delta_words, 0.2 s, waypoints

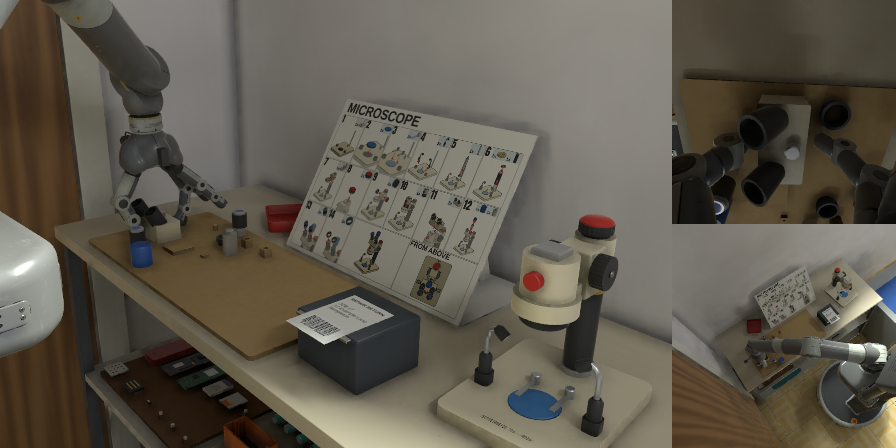R -342 435 1238, 3 100 2, 76 -4 64, 66, tips 0 -45 176, 30 125 157, 0 44 178, -30 125 157. Base. Camera 473, 0 34 94, 100 -1 0

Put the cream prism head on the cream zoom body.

R left 1 up 1 near 1 tipaway 0 open 1t500499500i500500499m500499500r500499501 B500500500
